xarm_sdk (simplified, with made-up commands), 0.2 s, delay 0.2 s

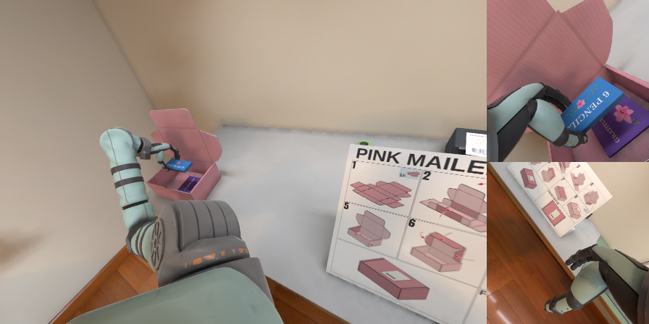R 418 -340 143, 0 0 -100, 64 76 0, 66, tips 13 0 104, 18 78 106, 3 79 105. L -27 698 141, 1 2 -100, -69 -72 -3, 45, tips 12 -8 104, 18 -65 105, 4 -66 105. Base. Head 71 34. Camera 149 84 494, 11 78 -61, 92 -32 -23
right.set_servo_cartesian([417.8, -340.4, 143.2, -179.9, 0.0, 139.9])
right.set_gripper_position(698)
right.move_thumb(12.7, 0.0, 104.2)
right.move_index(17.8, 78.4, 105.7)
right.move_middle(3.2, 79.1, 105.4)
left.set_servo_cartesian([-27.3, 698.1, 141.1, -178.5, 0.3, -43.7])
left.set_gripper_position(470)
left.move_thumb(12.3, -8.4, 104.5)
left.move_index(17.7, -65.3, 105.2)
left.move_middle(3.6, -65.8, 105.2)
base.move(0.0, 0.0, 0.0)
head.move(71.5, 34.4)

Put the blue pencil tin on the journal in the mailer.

right.set_servo_cartesian([417.9, -340.5, 142.9, -180.0, 0.0, 139.9])
right.set_gripper_position(699)
right.move_thumb(12.8, -0.2, 104.2)
right.move_index(17.8, 78.6, 105.6)
right.move_middle(3.3, 79.3, 105.4)
left.set_servo_cartesian([-14.4, 692.2, 118.7, -178.7, 0.2, -44.3])
left.set_gripper_position(315)
left.move_thumb(13.7, -30.1, 101.2)
left.move_index(17.0, -51.3, 102.8)
left.move_middle(3.8, -58.7, 103.7)
base.move(0.0, -0.1, 0.0)
head.move(71.4, 34.4)
